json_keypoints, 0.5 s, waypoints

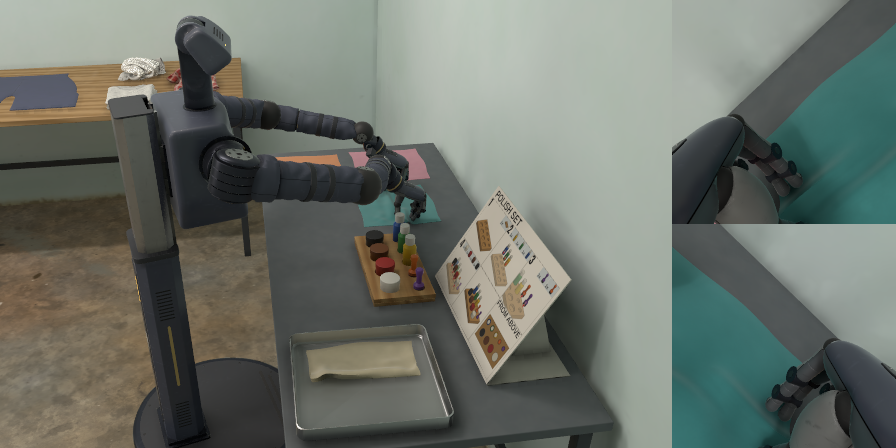R 663 41 17, 7 -1 -100, 99 -10 7, 28, tips 15 4 124, 23 48 124, 6 46 124, -10 40 65, -21 39 59. L 709 237 17, 7 -2 -100, -94 34 -7, 29, tips 15 -3 124, 23 -47 124, 6 -47 125, -10 -40 66, -21 -39 59. Base. Camera -228 -1595 1070, 31 80 -50, 93 -37 -1
{"right": {"points": [654.4, 42.7, 137.0, 638.6, 43.5, 15.6, 686.6, 38.5, 19.0], "thumb": [15.3, 3.6, 124.2], "index": [23.0, 47.6, 124.4], "middle": [6.0, 46.2, 124.2], "ring": [-9.7, 40.3, 65.4], "little": [-21.3, 39.2, 59.2]}, "left": {"points": [700.8, 239.3, 137.0, 685.8, 245.7, 15.6, 732.0, 228.9, 18.9], "thumb": [15.4, -3.1, 124.2], "index": [23.4, -47.4, 124.4], "middle": [6.3, -47.3, 124.7], "ring": [-9.8, -40.5, 65.8], "little": [-21.3, -39.3, 59.2]}, "base": [0.0, 0.0, 0.000]}

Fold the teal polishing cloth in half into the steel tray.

{"right": {"points": [656.2, 41.4, 132.7, 655.6, 40.3, 12.3, 675.4, 38.2, 13.9], "thumb": [15.8, 35.5, 121.0], "index": [20.8, 39.5, 121.7], "middle": [5.2, 38.3, 121.2], "ring": [-9.9, 40.2, 61.4], "little": [-21.4, 39.2, 56.3]}, "left": {"points": [702.3, 239.3, 133.7, 701.8, 240.5, 13.3, 720.5, 233.7, 14.8], "thumb": [16.8, -36.6, 120.1], "index": [20.7, -37.5, 120.4], "middle": [5.3, -37.3, 119.7], "ring": [-9.8, -40.4, 60.5], "little": [-20.3, -40.5, 54.3]}}
